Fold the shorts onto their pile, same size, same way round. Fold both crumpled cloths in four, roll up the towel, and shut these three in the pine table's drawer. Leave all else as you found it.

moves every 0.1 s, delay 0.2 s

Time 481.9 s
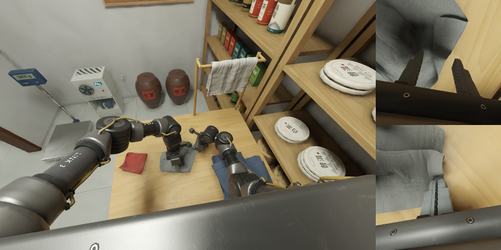C555 R504704351464593512531500595002e549639277 L479698317506595470519469407048e434597309 E491554

L500501500
L499503499
L498505498
L497506497500500500497
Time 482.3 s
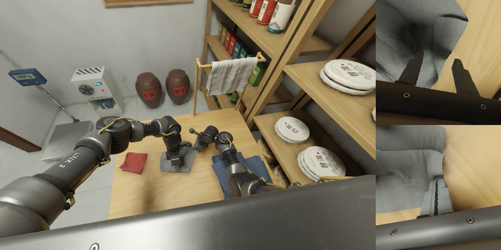C555 R504704351464593512531500595002e549639277 L479698317506595470519469407048e434597309 E491554

L498506496
L499506495500500500495
L502505493
L504504491500500500497
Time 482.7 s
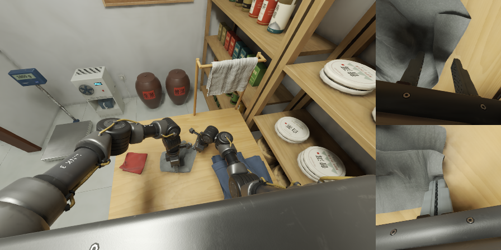C555 R505704351464593512531500595002e549639277 L479700315506595470519469407043e434598308 E491554

L506503492
L507502494500500500495
L508501498
L509501499
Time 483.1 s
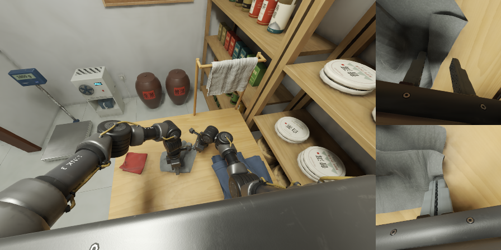C555 R505704351464593512531500595002e549639277 L480702313506595470519469407035e434600307 E491554

L509501501
L509501500500500500497
L507500501
L505500501
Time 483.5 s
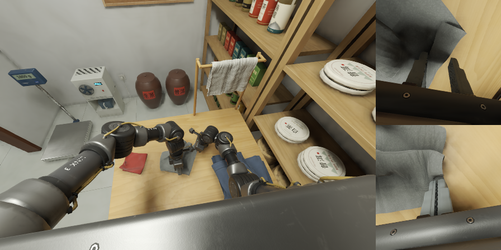C555 R504704351464593512531500595002e549639277 L483702312506595470519469407032e437600307 E491554

hold
hold
hold
L501500498
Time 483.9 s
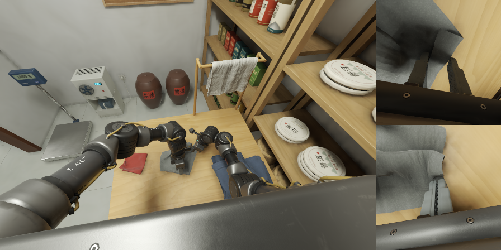C555 R504704351464593512531500595002e549639277 L485702313506595470519469407032e440600307 E491554

L503500497
L505500495
L505500495500499499497
L505500496
L503501497500500500483
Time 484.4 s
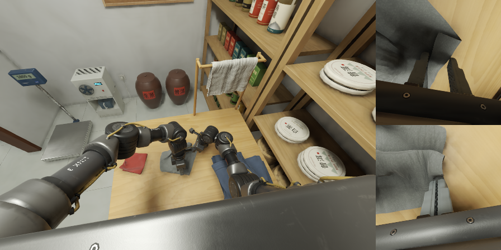C555 R504704351464593512531500595002e549639277 L486702311506595470519469407032e440601306 E491554

L503501499
L502502500500500500494
L502502502
L500502502500500500497
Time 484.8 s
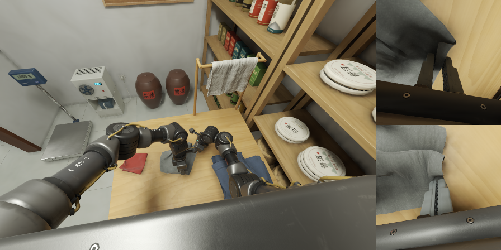C555 R504704351464593512531500595002e549639277 L488703311507595470519469407010e441601306 E491554

hold
L500501501500500500506
L500500500
hold
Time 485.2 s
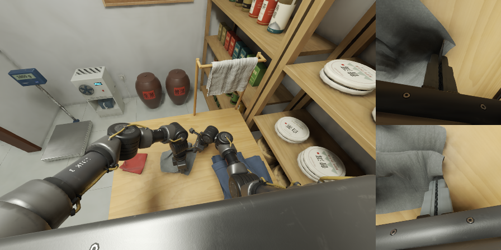C555 R505704351464593512531500595002e549639277 L488703311507595470519469407003e442601306 E491554

hold
hold
hold
L500500500500500500495
hold
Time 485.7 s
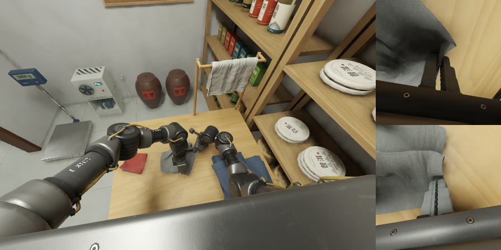C555 R505704351464593512531500595002e549639277 L488703311507595470520469407009e442601306 E491554

hold
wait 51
Re505498504
Re515497510
Re523495516
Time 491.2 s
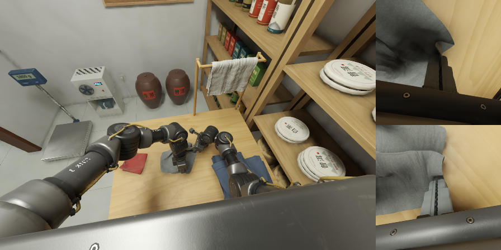C555 R504704351464593512531500595002e549639277 L488703311507595470520469407002e442601306 E491554

Re526494519
Re526492520
Re525491521
Re524490521
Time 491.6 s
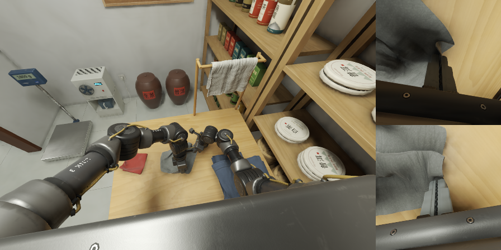C555 R504704351465593512531500595002e556638282 L488703311507595470520469407002e442602306 E491554

Re523488522
Re521487522
R500500500e520485522
Re518484523
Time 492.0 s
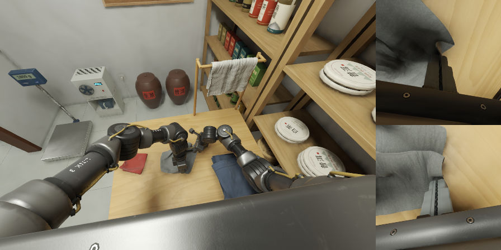C555 R504704351465593512531500595002e566634290 L488703311507595470520469407002e442602306 E491554

Re517483523
Re515482523
Re513481523
Re511480523
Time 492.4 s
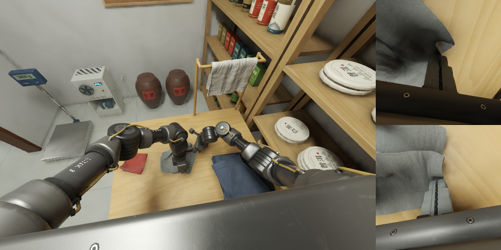C555 R504704351465593512531500595002e573629298 L488703311507595470520469407002e442602306 E491554

Re509480523
Re507479523
Re505478523
Re503477522
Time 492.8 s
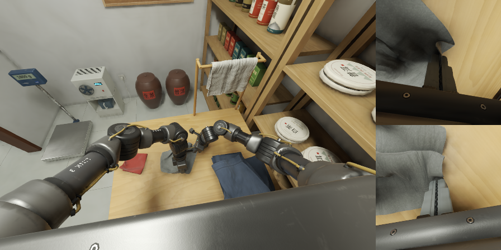C555 R504704351464593512531500595002e577621307 L488703311507595470520469407002e442602306 E491554

Re500477522
Re498477521
Re496477520
Re494476520
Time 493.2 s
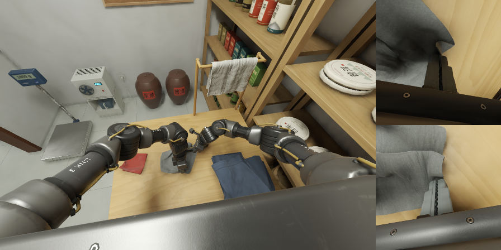C555 R504704351464593512531500595002e579613315 L488703311507595470520469407002e442601306 E491554

Re492476520
R501500499e492479517 L500500500501501500500
R500498499500501500500 L499498500502502500500
R500494499500502500500 L499494500503504499500
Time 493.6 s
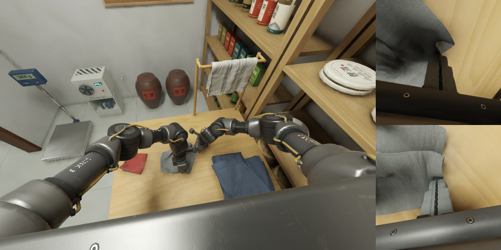C555 R504704351464593512531500595002e577604323 L488704311507595470520469407002e442602306 E491554

R499490499501503501500 L498491500504507498500
R499486498501504501500 L497487500506510497500
R499483497501505501500 L496484500508512496500e477486510
R499480497501506501500 L495481501510514496500
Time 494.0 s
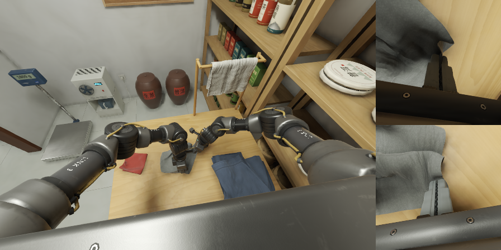C555 R504702350464592513534499594002e578600325 L487701311506596473513473405002e437600307 E491554

R499479497502506501500 L493480501510515496500
R500478497502507501500 L493479501510515496500
R499478496502507502500 L493479501509515496500
R499477496502507503500e512491501 L492479501509516497500
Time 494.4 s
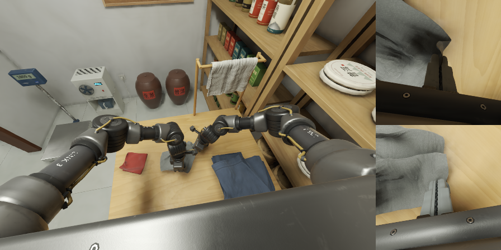C555 R504695349464592517540498592002e581598325 L486695311507598483497483401002e430595310 E491554

R499478495502506504500 L490478501509516498500
R500477496502506504500 L489478502509516498500
R500478494502506504500 L487478503509516498500
R499477494502506505500 L487477504509516498500
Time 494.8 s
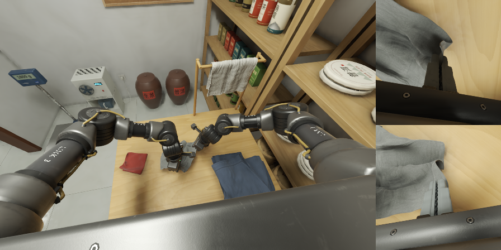C555 R504686348462590524549498587002e587595325 L482686312509599495473498404002e421587313 E491554

R500477494502506505500 L486476505509516498500
R500477494502506505500 L486476505508516498500
R500476494502506505500 L486476505508517498500
R499476494502506505500e510494499 L487476505509517498500
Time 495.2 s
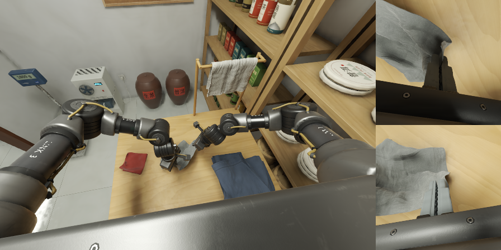C555 R504678346460587528555498583002e592594324 L478678313511599504456508410002e415582315 E491554

R500476493502506504500 L488476505509516498500
R499476493502507504500 L488476506509516499500e481478501
R500475493502507504500 L489476507508515501500e488477502
R500476493501506504500 L490476507509515503500e494474504
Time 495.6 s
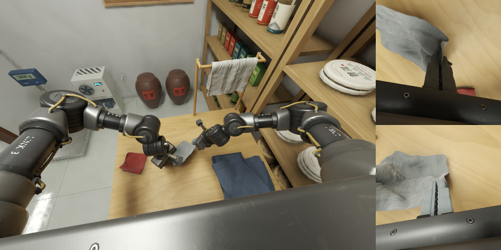C555 R504669343457584534562500579002e596591324 L473669315516598512438519424002e407574315 E491554

R500476493501506503500 L490476507509515505500e499476504
R500476493501506503500 L490476507509515506500e501476504
R499476492501506502500 L491476507509515507500e504476505
R499476492501506502500 L491476508509515507500e503475505
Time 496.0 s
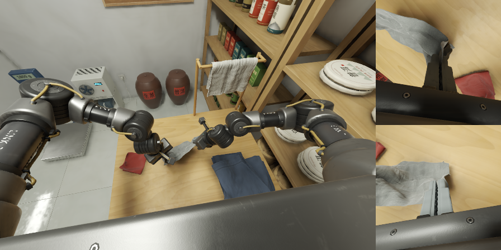C555 R504660341456581539568502573002e598589324 L469660318516597520424525440002e403565316 E491554

R498476491500507502500 L491476508509515506500e503474502
R499476490500507503500 L491476508509515506500e501476501
R498476489500506502500 L492475509510514507500
R499477490501506502500 L493476509509514506500
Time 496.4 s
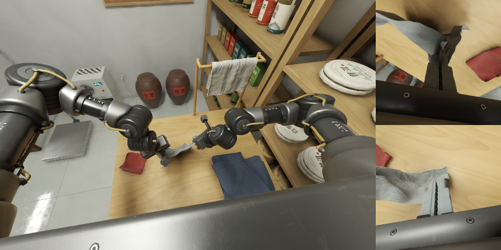C555 R504651338457579544574503567002e596585327 L465651321513595529412524459002e404556318 E491554

R498478492501505502500 L495478508508512506500
R499483494500505501500e471470517 L495483506506510504500
R499488496500504501500e475473513 L497488505505507503500
R500492497 L498492504503505502500
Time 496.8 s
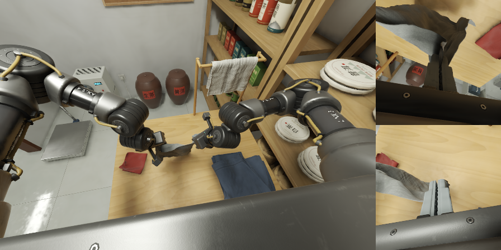C555 R503641334457577548579505561002e587576333 L462641324511592538404520479002e405547318 E491554

hold
hold
hold
hold
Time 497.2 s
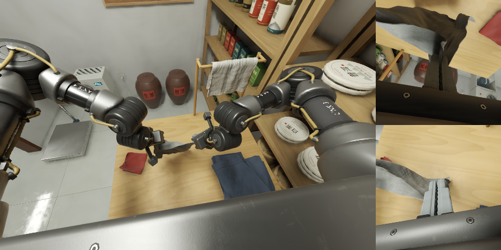C555 R503638333458576549581506559002e580569337 L462638326511591541403518487002e405544318 E491554

R500500500
hold
hold
hold
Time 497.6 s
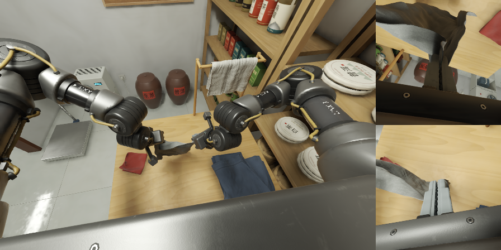C555 R503638333458577549581506559002e580569337 L461638326511591541403518487002e404544318 E491554

hold
hold
hold
hold
